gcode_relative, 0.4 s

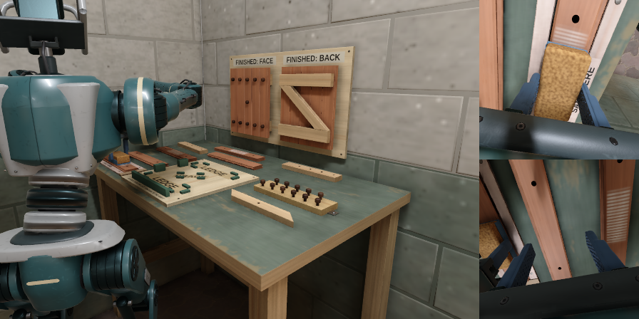R 575 -171 113, 0 1 -100, 50 -87 -1, 72. L 491 -53 43, 0 0 -100, -50 86 0, 51. Base. Camera -856 -307 361, 95 -18 -26, -19 -98 -1

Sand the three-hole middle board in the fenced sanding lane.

T2 G91 G1 X16.7 Y9.5 Z0.0 A0.0 B0.0 C0.0 S41.1
M100 (base) -0.4 -0.2 0.0
